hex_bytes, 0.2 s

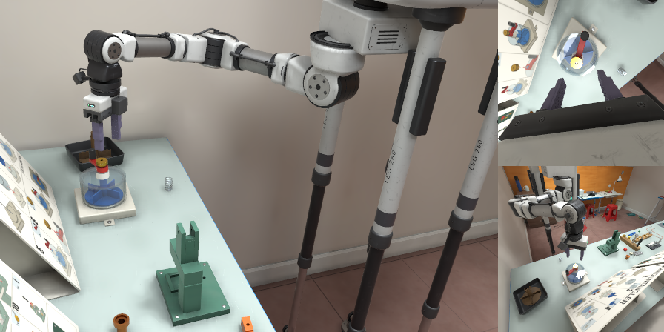R -292 552 1083, -1 100 -1, 33 1 94, 60. Base. Camera 743, 4 48 88, 100 -8 0

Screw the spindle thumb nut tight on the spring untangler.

6B989A65F800800800739800800800
